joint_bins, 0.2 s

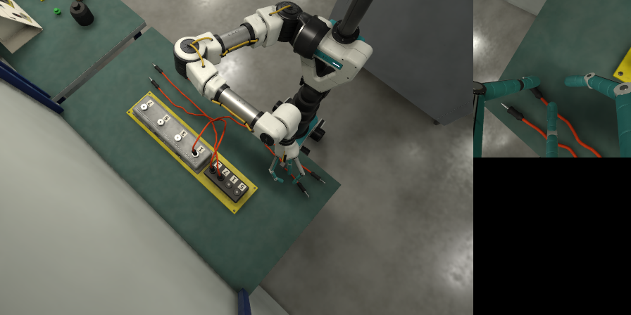R joints 106 25 -91 113 -95 64 7, 460 141 138, 27 43 -86, -3 -89 -45, 39, tips 0 -26 200, 23 13 200, -22 13 199. Torso joints 304. Camera 717 91 1141, -19 -15 -97, -61 79 0

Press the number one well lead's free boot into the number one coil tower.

112 136 128 139 107 106 151 57 128 128 128 128 128 128 128 128 128 128
